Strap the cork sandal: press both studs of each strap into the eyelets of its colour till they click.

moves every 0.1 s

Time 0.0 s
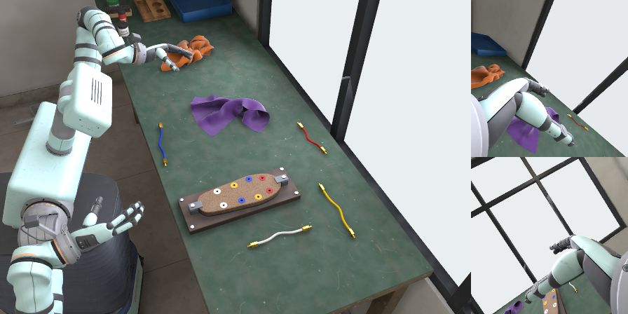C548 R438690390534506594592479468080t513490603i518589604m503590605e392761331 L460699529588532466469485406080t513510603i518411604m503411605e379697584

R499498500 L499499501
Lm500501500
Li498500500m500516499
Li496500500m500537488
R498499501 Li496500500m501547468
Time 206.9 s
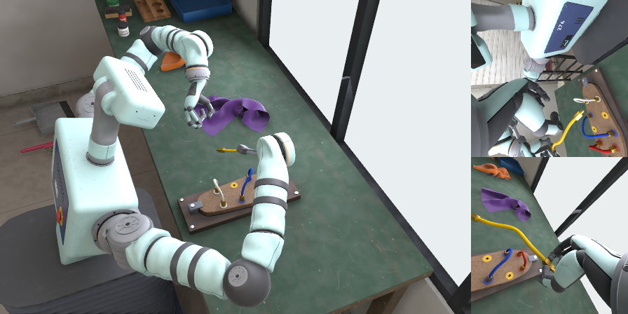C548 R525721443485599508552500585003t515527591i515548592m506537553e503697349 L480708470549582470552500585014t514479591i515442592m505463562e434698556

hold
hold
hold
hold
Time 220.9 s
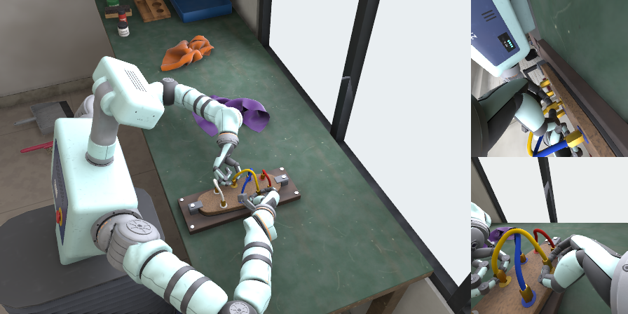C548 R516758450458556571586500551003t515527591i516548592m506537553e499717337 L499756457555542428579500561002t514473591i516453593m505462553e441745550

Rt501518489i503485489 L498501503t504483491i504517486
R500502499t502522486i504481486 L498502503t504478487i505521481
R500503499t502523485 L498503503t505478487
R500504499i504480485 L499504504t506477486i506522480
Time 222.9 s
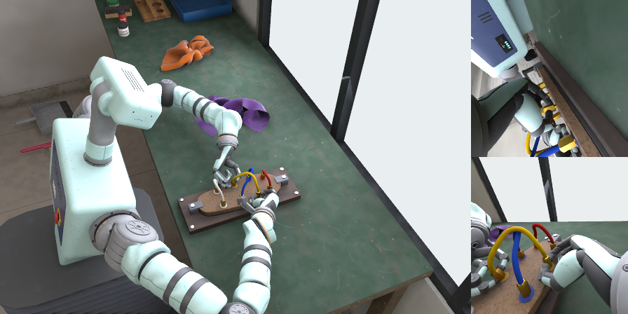C548 R516761450458556572586499551001t517529590i516548592m506537553e499719337 L499759457556542428579500561000t507470590i515453593m505462553e441747550

L501512502
hold
hold
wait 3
R500504499t500512494i502488493 L500505501t506489495i503513492
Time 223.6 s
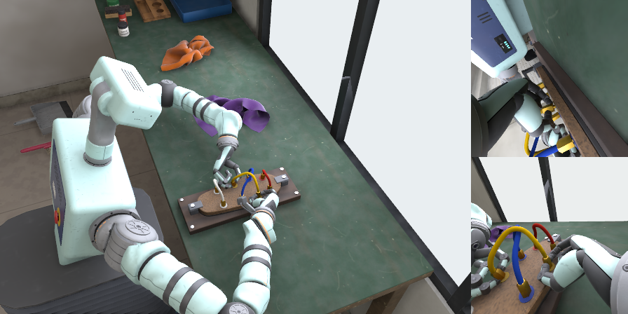C548 R516761450458556572586499551001t517529590i516548592m506537553e499719337 L499759457556542428579500561000t506470590i515453593m505462553e441747549

R499501500t500501500i500499500 L499501500t500501500i500501500
R499500500t500499500i500501500 L499500500i500499500
Rt500498500i500502500 Lt501501500i500498500
R499499499t500498500i500502500 L497499502t501501499i500498499
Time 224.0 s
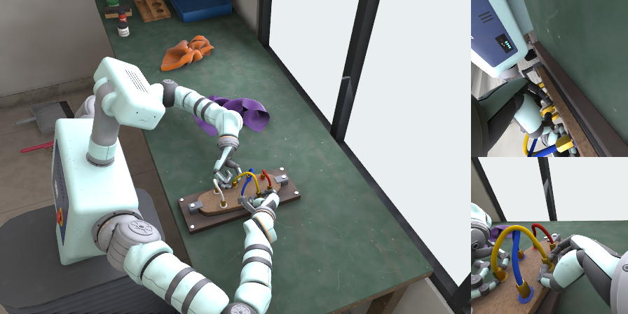C548 R516761450458556571586500551004t518527590i516549592m506537553e499719337 L499759457555543428579500561003t504473590i515451594m505462553e441747550

R500497497t500498500i500503500 L495497504t501502499i500498499
R502492493t498496500i499505500m500499504 L491493507t504507500i499492499m500501503
R505488488t498497500m500500505 L489489511t507504501i500496499m500501505
R506484486t497495501i499506500m500499506 L488487514t507507501i499493499m500501506
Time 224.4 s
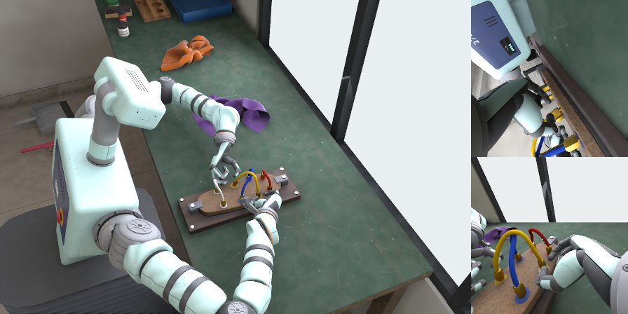C548 R518757446458556571586500551010t516523590i515554592m506537556e497712335 L496756460556542428579500561011t508478590i515445593m505463556e438745553

R507483488t498498500m500500505 L488486513t505503500m500500505
R504487492m500500504 L492489509t503501500m500500504
R501493496m500500503 L496494505m500500503
R500497499
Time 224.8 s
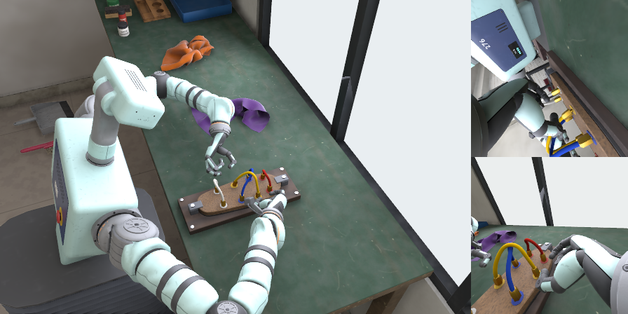C548 R520752442458556571586500551014t515520590i514558592m506537561e494708332 L493752464556542428579500561015t513480590i514441592m505463561e434743556

R499499500
hold
hold
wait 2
R499500501
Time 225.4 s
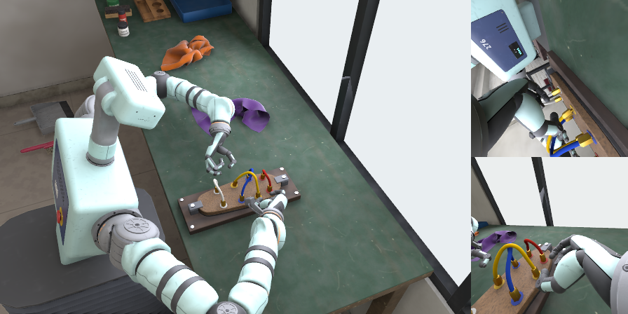C548 R520752442458556571586500551014t514521590i514558592m506536562e494708332 L493752465555542428579500561015t514480590i514441592m505464562e434743556

R500501501 L499500500
hold
hold
hold
L501500499501500501500t501497500i501502499
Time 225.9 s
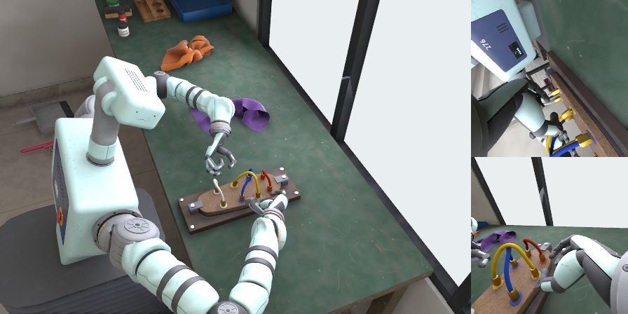C548 R520752442458556571586500551014t514521590i514558592m506536562e494708332 L493752465555542428579500561015t514480590i514441592m505464562e434743556

L504500496502500502500t501494499i501506498m500500499
L508500491505500504500t500498500i500502500m500500501
L511501487507500505500t500497499i500503499m500500501
L513503486507500505500t501490496i502510496m500500498
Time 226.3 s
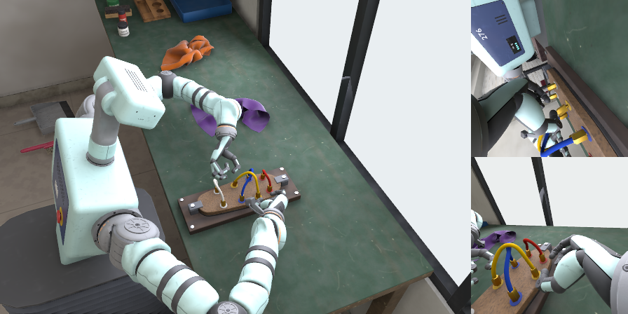C548 R520752442458556571586500551014t514521590i514558592m506536562e494708332 L496753461553550431579500561009t514476590i514445591m505464562e440740553

L511503487506500504500t500500501i500500501m500499500
R498499501 L507503490t501496499i501506499m500500499
L504503494501500501500t500505502i499495502m500500501
L502502497m500500501
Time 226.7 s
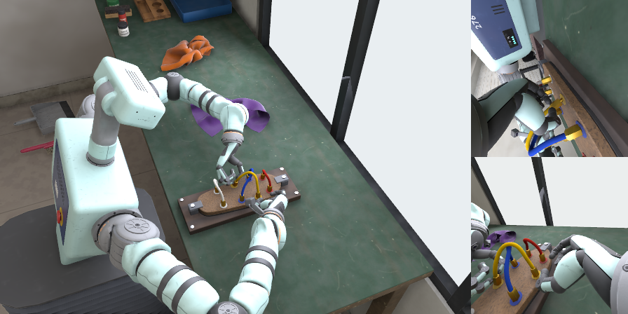C548 R520752442458556571586500551014t514521590i514558592m506536562e494708332 L501755457550556434580500561004t515473589i515448590m505463562e446738548

Li499495502
Li499498501
L499499500t500498500i500502500
Lt500495500i501505500
hold
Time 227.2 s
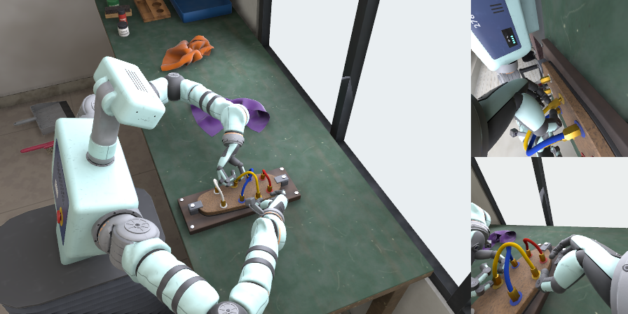C548 R520752442458556571586500551014t514521590i514558592m506536562e494708332 L501756456550556434579500561006t515474590i515447592m505463562e447738548

Li501505500
Lt500503500i500501499
Lt500495497i501508496m500500499
Lt502486492i503515490m500500497
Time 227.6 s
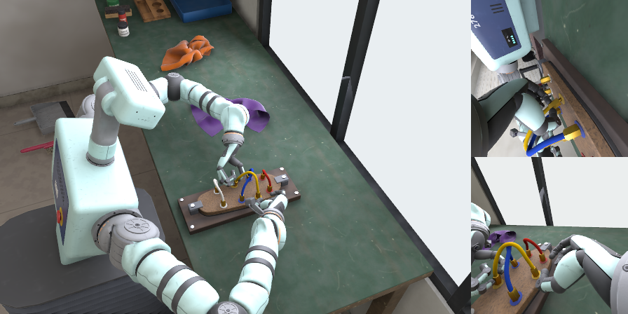C548 R520752442458556571586500551014t514521590i514558592m506536562e494708332 L501756456550556434579500561003t515473590i515450591m505463562e447738548

Lt502480488i504519487
Lm500500497
L497499501t503480488i505519487m500500497
L496499502t503480487
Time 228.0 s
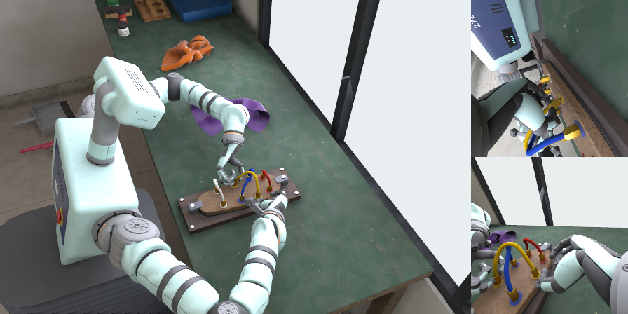C548 R520752442458556571586500551014t514521590i514558592m506536562e494708332 L501756456550556434579500561001t515471590i515452591m505463558e447738548

L495499504m500500497
L494500505t503478486i505521485
L494502504
L496504503t504477485i505521484m500500498
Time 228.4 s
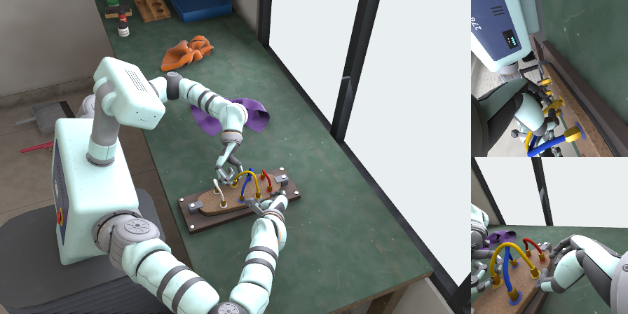C548 R520752442458556571586500551014t514521590i514558592m506536562e494708332 L500756457550556434579500561001t513471591i515452592m505463556e445738549

L497506503
L497507503
L497508503t506477484i505522483m500499498
L498508502
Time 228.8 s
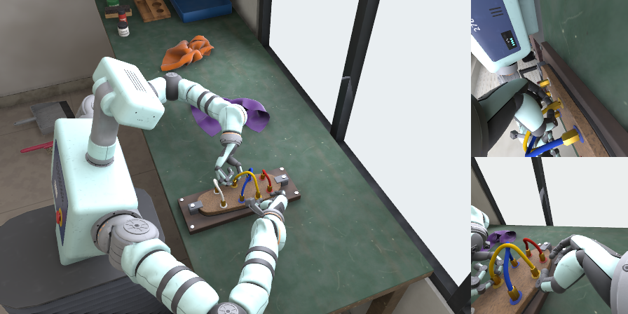C548 R520752442458556571586500551014t514521590i514558592m506536562e494709333 L499757457550556434580500561001t510471591i515452593m505463554e445739549

L499508502
L498507502
hold
L499507502
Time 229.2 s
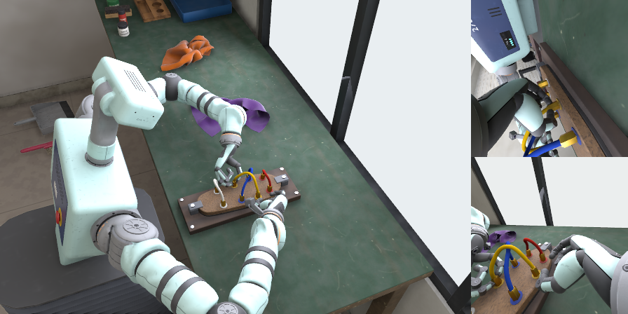C548 R520752442458556571586500551014t514521590i514558592m506536562e494709333 L499757457551556434579500561001t510471591i515451593m505462552e445739549

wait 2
L499504501t508479487i505521485m500500501
L499501500t506489494i502511492m500501504
Lt505501499i500498498m500501508
Lt503505500i498494499
